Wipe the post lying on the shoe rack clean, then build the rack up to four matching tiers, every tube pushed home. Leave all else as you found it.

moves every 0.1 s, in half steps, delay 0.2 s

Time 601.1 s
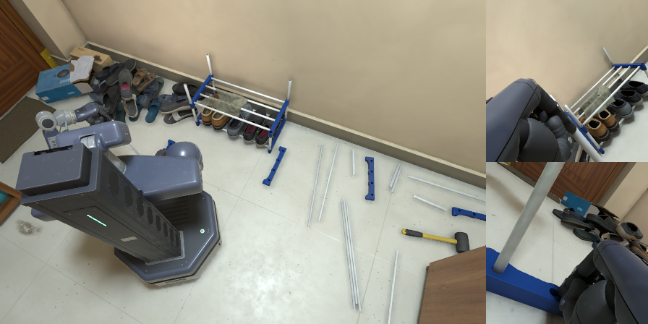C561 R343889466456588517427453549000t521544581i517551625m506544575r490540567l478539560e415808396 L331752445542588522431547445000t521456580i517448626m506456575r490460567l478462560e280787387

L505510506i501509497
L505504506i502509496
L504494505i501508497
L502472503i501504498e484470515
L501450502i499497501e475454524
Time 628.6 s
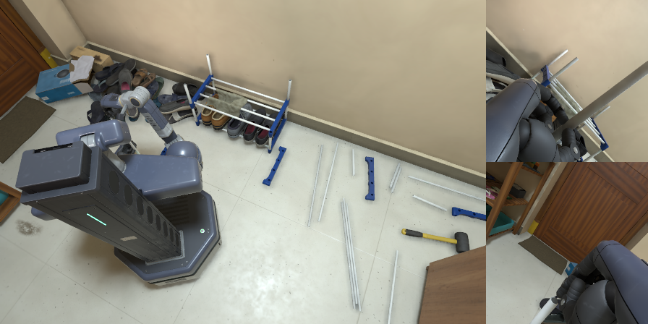C561 R333748449456590504414456526000t521544581i517547624m506544575r490540567l478539560e403785428 L335823448599490496497512401000t519463606i518442608m506455563r490457556l478458551e320812361

R525634513500494487500
R497502502499500498500 L500502500500500500500
R482448496499502508500i502478496 Lt503484489i504518489
Ri501493498
Ri500497499
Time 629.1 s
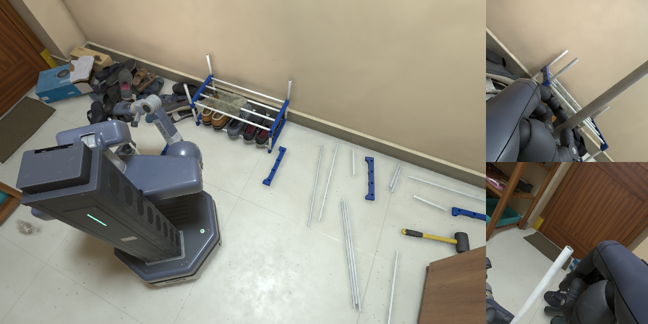C561 R337759451452588505415452522000t521544581i517554626m506544575r490540566l478539559e410794421 L334823448599490496497512401000t517462605i518441607m506455563r490457556l478458551e320812361

R502498499 L502502499
R502498499
R508498497
R518496494
R533494490
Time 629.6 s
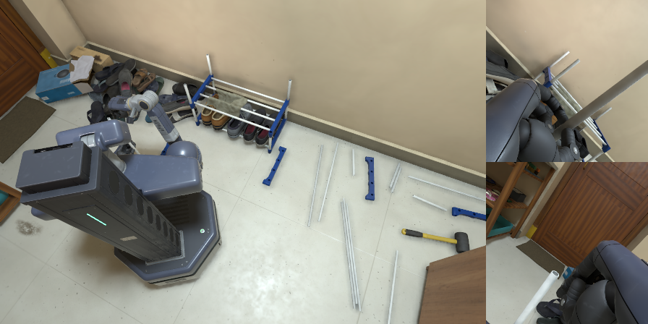C561 R337754451451587506416451522000t521544581i517547624m506544575r490540566l478539559e409791423 L334823449600491497498512401000t519462605i518442607m506455563r490457556l478458551e320811361

R546494485
R558496484
R562498483
R564502482
R564508484499498498500
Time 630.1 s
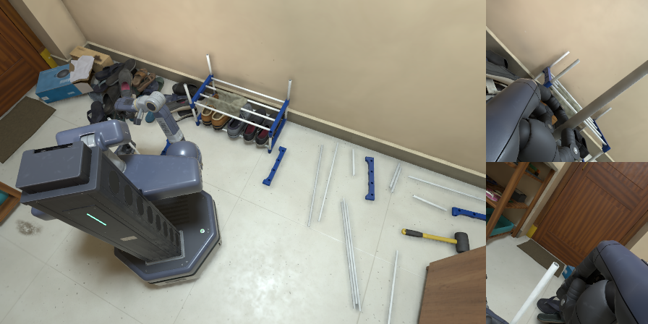C561 R347753448451587506416451522000t521544581i517547624m506544575r490540566l478539559e412793423 L334823449600491497498512401000t519463605i518442607m506455563r490457556l478458551e320811361

R546522501500494500500
R523536520500492500500
R497552542498490501500
R479564559500488503500
R473576561501490502500
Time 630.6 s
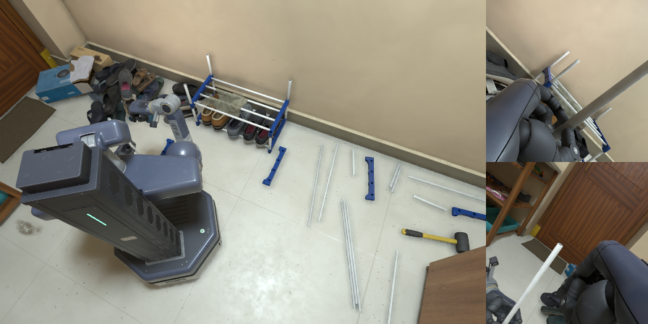C561 R360757447451587504415451520000t521544581i517547624m506544575r490540566l478539559e419797419 L334823449600491497498512401000t519463605i518442607m506455563r490457556l478458551e320811361

R472584556501492502500
R476588551501494502500
R479590546502496503500
R482596539501496502500
R487598532502498499500
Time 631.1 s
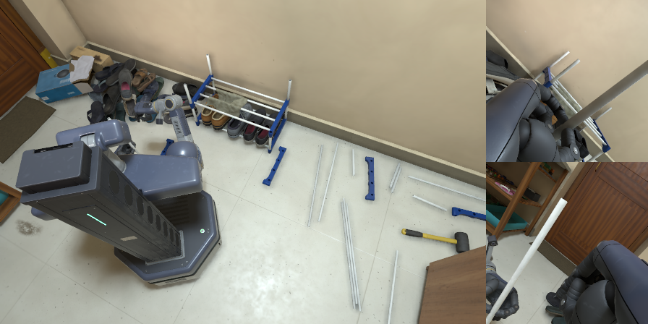C561 R353779462449586499415449512000t521544581i517547624m506544575r490540566l478539559e421802413 L334823449600491497498512401000t519463605i518442607m506455563r490457556l478458551e320811361

R489600526
R493602520
R496602515503500498500
R500602510504502495500
R502602503504502495500
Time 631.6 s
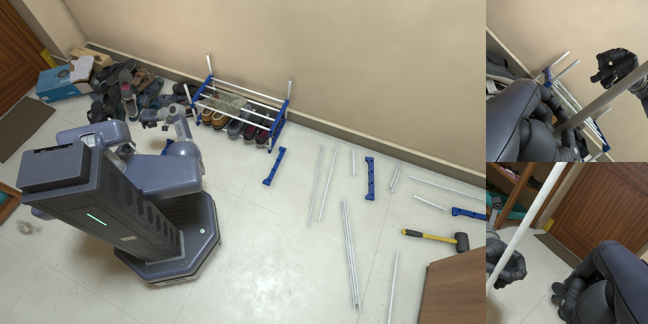C561 R350806471449586499414449509000t521544581i517547624m506544575r490540566l478539559e423805407 L334823449600491497498512401000t519463605i518442607m506455563r490457556l478458551e320811361

R508604497502502493500
R510602493502502493500
R510602490502502493500
R512600483502500493500
R516600478501500492500
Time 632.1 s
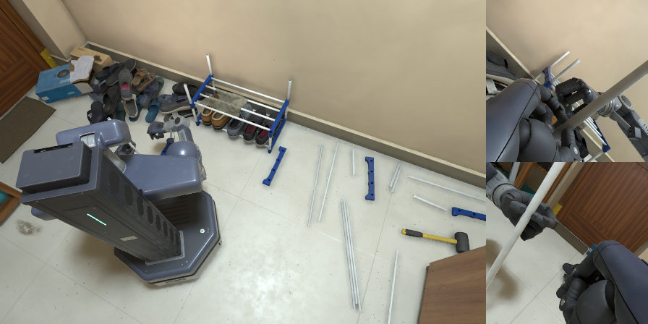C561 R351835472454589501412454509000t521544581i517547624m506544575r490540566l478539559e424808401 L334823449600491497498512401000t519463605i518442607m506455563r490457556l478458551e320811361

R519596473502500489500
R522596466502500489500
R522592466503500490500
R521584469503500490500
R516564478501500492500
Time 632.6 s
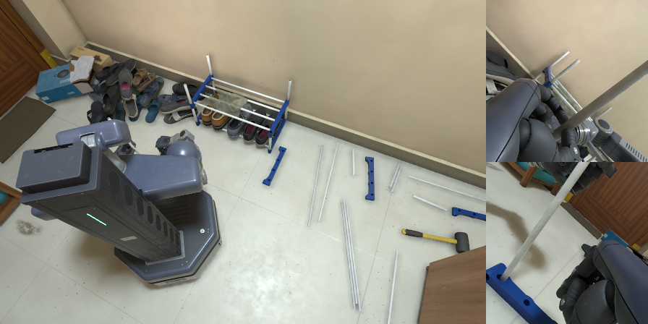C561 R356863465461592502408461509000t521544581i517547624m506544575r490540566l478539559e426809396 L334823449600491497498512401000t519463605i518442607m506455563r490457556l478458551e320811361

R511544484501500494500 Lt501482488
R504520492
R502506496
hold
hold
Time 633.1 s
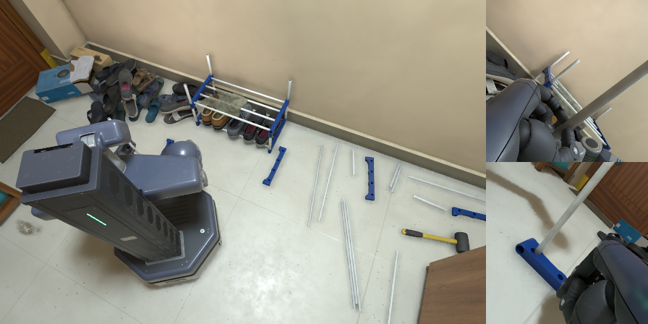C561 R360879460467594503406467508000t521544581i517547624m506544575r490540566l478539559e426810394 L334823449600491497498512401000t519463605i518442607m506455563r490457556l478458551e320811361

L502498499
L502494503498500501500
L508492514492500503500
L514494525486502505500
L521500537482502509500
L526508548477500513500
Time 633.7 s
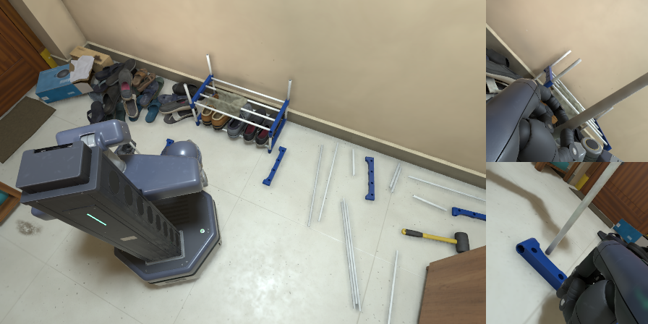C561 R360879460467594503406467508000t521544581i517547624m506544575r490540566l478539559e426810394 L335822450600492497498509400000t517462605i518441607m506455563r490457556l478458551e320811361

L531512554475500514500
L531514554472500513500
L530514553472500513500
L526512548477500513500
L519508536483500510500
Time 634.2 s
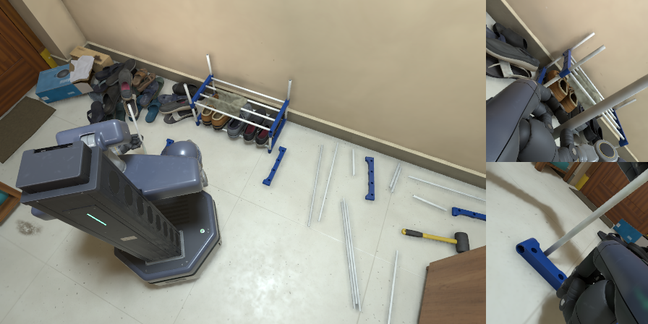C561 R360879460467594503406467508000t521544581i517547624m506544575r490540566l478539559e426810394 L342825463600501496496487401000t517462605i518441607m506455563r490457556l478458551e315810367

L513506523488498507500
L507502512
L502500503498500501500
hold
hold
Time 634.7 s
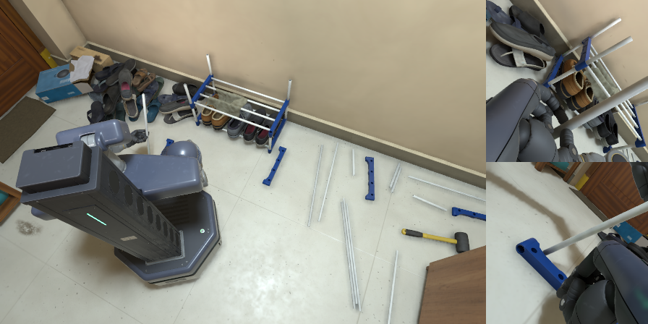C561 R360879460467594503406467508000t521544581i517547624m506544575r490540566l478539559e426810394 L347828472600508495498472404000t517462605i518441607m506455563r490457556l478458551e311808373

L500490500
L500484500
L497488500493498498500
L497496500485496494500
L497504500486496495500
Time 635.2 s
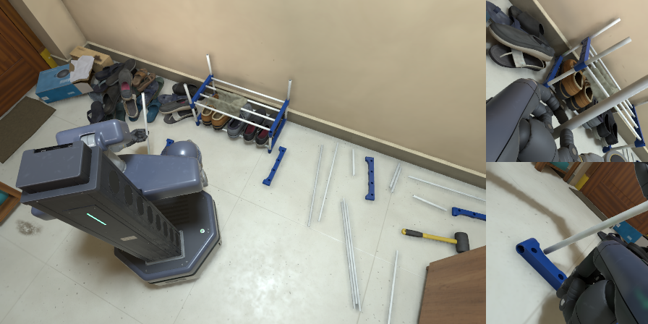C561 R360879460467594503406467508000t521544581i517547624m506544575r490540566l478539559e426810394 L347826472600509495498472404000t517462605i518441607m506455563r490457556l478458551e311808373

L497510500490496497500
L500508500
hold
L500498500500500500500
hold
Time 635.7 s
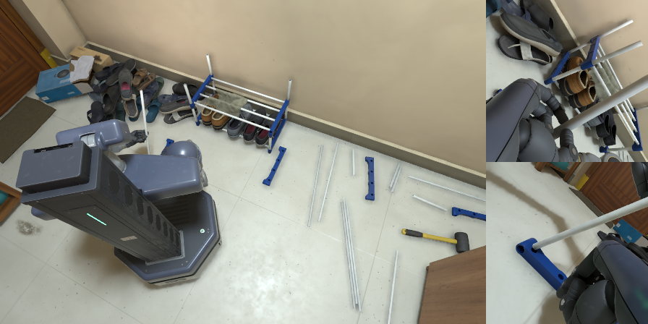C561 R360879460467594503406467508000t521544581i517547624m506544575r490540566l478539559e426810394 L346827472600505498500462407000t517462605i518441607m506455563r490457556l478458551e311809373

hold
L499502498
L497504500
L497504500
L500506500
hold
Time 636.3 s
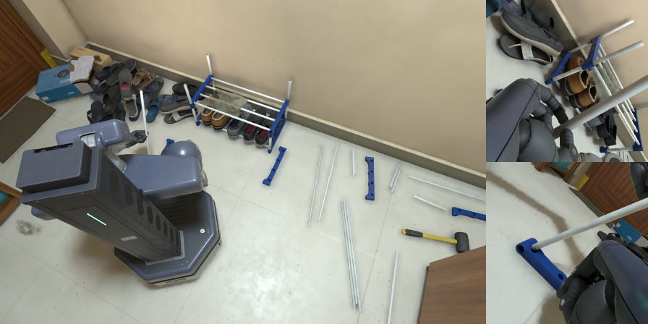C561 R360879460467594503406467508000t521544581i517547624m506544575r490540566l478539559e426810394 L346828472600504498500462407000t517462605i518441607m506455563r490457556l478458551e311808373

hold
L501500502
L502500503
L504500505
L501500502502500499500
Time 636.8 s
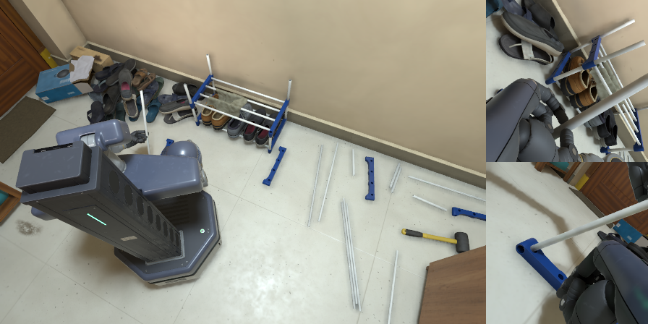C561 R360879460467594503406467508000t521544581i517547624m506544575r490540566l478539559e426810394 L346829472600504498500462407000t517462605i518441607m506455563r490457556l478458551e311808373

L488490474514500495500
L475478441526500488500
L469478426532500486500
L466484423532500486500
L467490420532502486500
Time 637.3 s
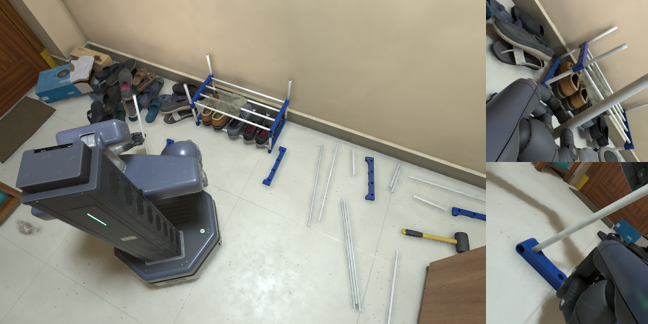C561 R360879460467594503406467508000t521544581i517547624m506544575r490540566l478539559e426810394 L343826465600499498498475403000t517462605i518441607m506455563r490457556l478458551e314810369

L469496423530502487500
L480502450520500490500
L491506479509502496500
L498508491
hold
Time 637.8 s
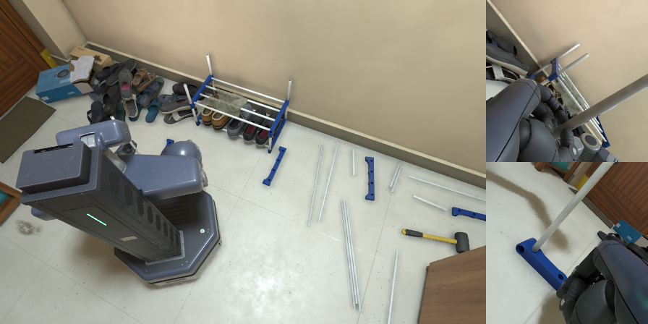C561 R360879460467594503406467508000t521544581i517547624m506544575r490540566l478539559e426810394 L335823448599489497497499400000t517462605i518441607m506455563r490457556l478458551e322812360

L502508499
hold
hold
L502502499
L502498499
L502496499
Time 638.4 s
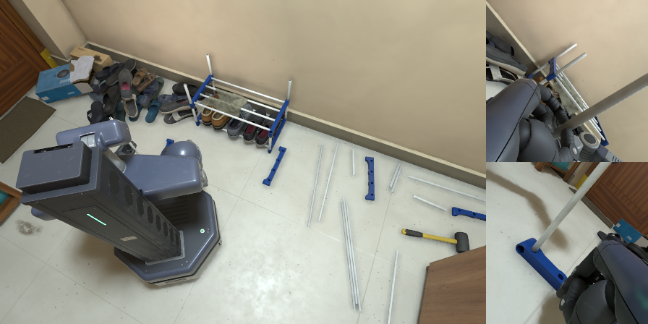C561 R360879460467594503406467508000t521544581i517547624m506544575r490540566l478539559e426810394 L335823448599489496496501400000t518462605i518442607m506455563r490457556l478458551e322812360

L502498499
L502502499
L502504499
L500508500
L500510500
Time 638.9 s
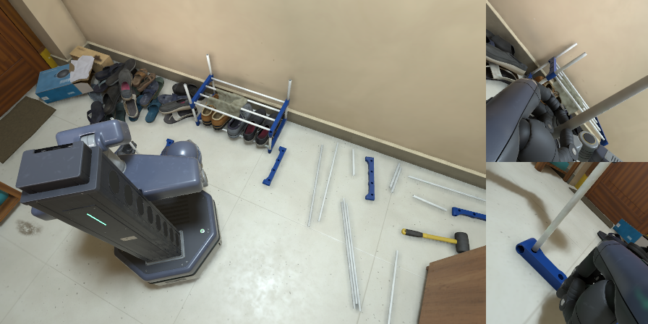C561 R360879460467594503406467508000t521544581i517547624m506544575r490540566l478539559e426810394 L336823447599489496496500400000t517462605i518441607m506455563r490457556l478458551e322812360

L502510499
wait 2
L502502499
L502498499
L504496499
L509498498
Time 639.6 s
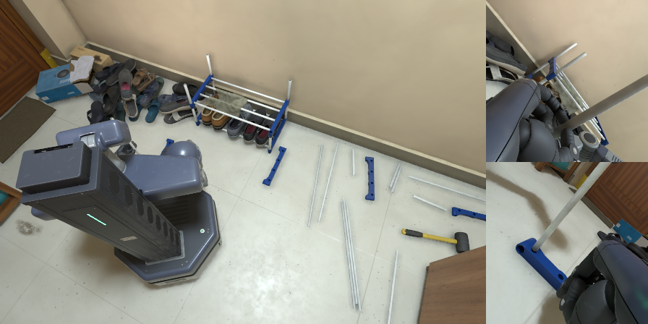C561 R360879460467594503406467508000t521544581i517547624m506544575r490540566l478539559e426810394 L336823447599489496496500400000t518462605i518441607m506455563r490457556l478458551e322812360

L509502498
L504504499
L502508499
L500512500
hold
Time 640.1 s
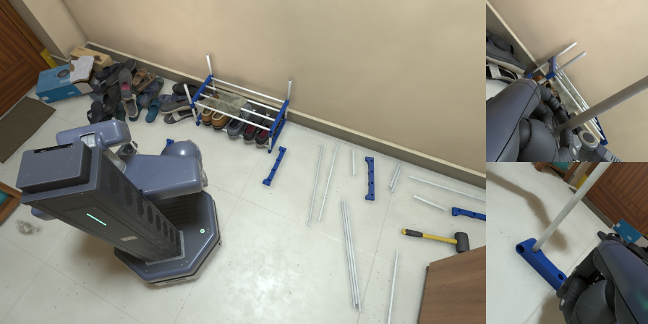C561 R360879460467594503406467508000t521544581i517547624m506544575r490540566l478539559e426810394 L337823447599489496496500400000t517462605i518441607m506455563r490457556l478458551e323812359

hold
hold
L502504499
L502498499
L502498499
L504498499
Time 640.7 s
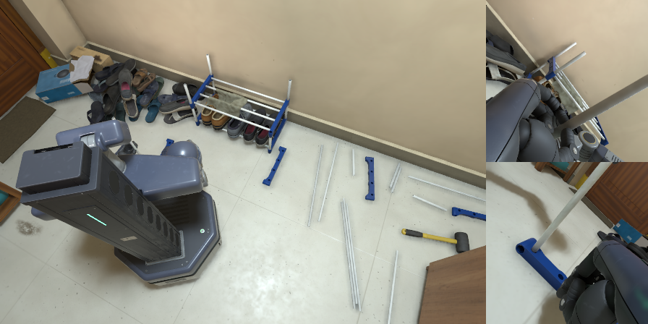C561 R360879460467594503406467508000t521544581i517547624m506544575r490540566l478539559e426810394 L337823447599489496496501400000t518462605i518442607m506455563r490457556l478458551e323812359

L504502499
L502504499
L500506500
L500508500
L502510499
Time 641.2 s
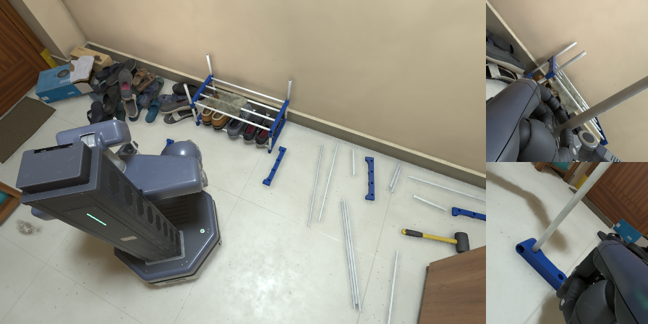C561 R360879460467594503406467508000t521544581i517547624m506544575r490540566l478539559e426810394 L337823447599489496496500400000t517462605i518441607m506455563r490457556l478458551e323812359

hold
hold
L502504499
L500500497
L499498498
L500496500
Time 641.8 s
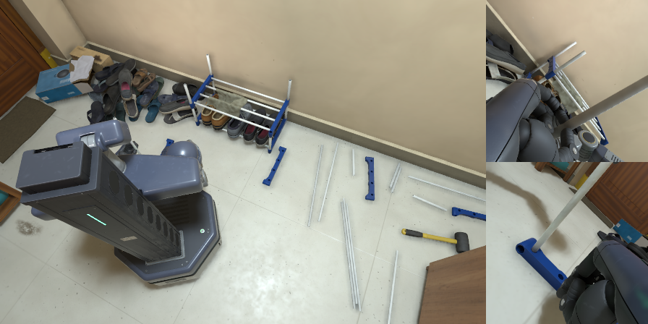C561 R360879460467594503406467508000t521544581i517547624m506544575r490540566l478539559e426810394 L338823447599489496496500400000t518462605i518441607m506455563r490457556l478458551e323812359

L500496500
hold
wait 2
L500494500
L501490502
L506490511494500502500
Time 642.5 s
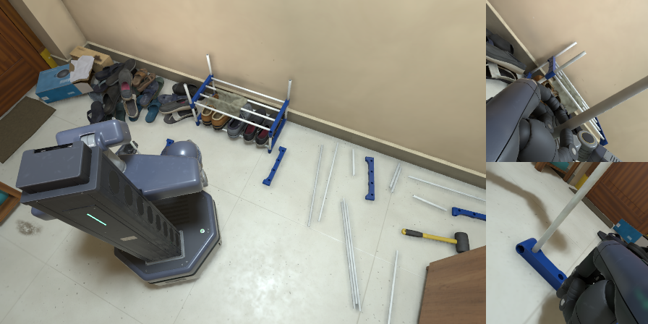C561 R360879460467594503406467508000t521544581i517547624m506544575r490540566l478539559e426810394 L337822447599489496496500400000t517462605i518441607m506455563r490457556l478458551e323812359

L511492524488500504500
L516498538482500506500
L520506550477500510500e473494518
L523510557474500512500e465492524
L523512560473498511500
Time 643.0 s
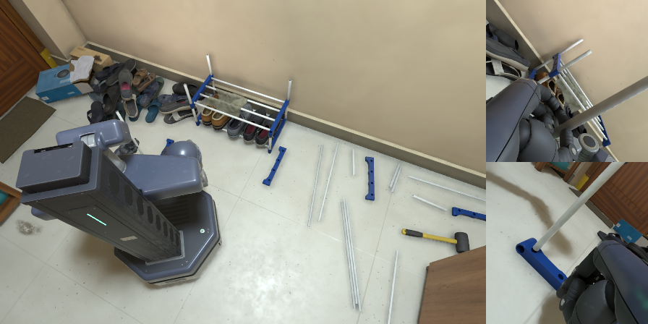C561 R360879460467594503406467508000t521544581i517547624m506544575r490540566l478539559e426810394 L340821453600491497496491400000t517462605i518441607m506455563r490457556l478458551e322812360

L525514556473498511500
L521512551476500511500
L516508541482500509500
L511504527489498506500
L507500512494498502500
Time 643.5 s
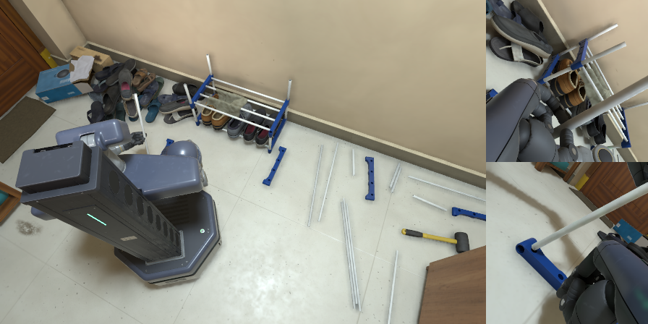C561 R360879460467594503406467508000t521544581i517547624m506544575r490540566l478539559e426810394 L346825468600500497497467406000t517462605i518441607m506455563r490457556l478458551e313809369

hold
hold
hold
L494502499
L493506500
L491508502
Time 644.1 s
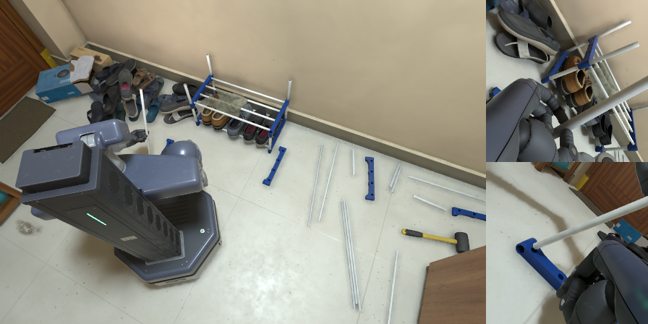C561 R360879460467594503406467508000t521544581i517547624m506544575r490540566l478539559e426810394 L347825472600502498499461408000t517462605i518441607m506455563r490457556l478458551e311808372

L493506500
hold
hold
hold
R497498510498502497500
